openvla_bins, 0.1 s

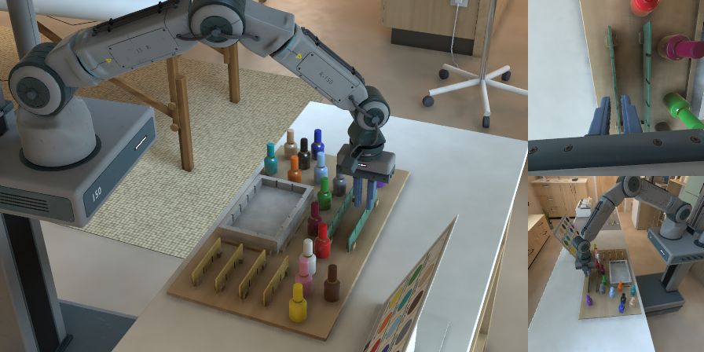R 210 54 1637, 3 83 56, -91 -20 35, 15. Base. Camera 1043, -3 -83 -56

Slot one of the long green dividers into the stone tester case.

128 129 130 128 128 128 34 128 128 128
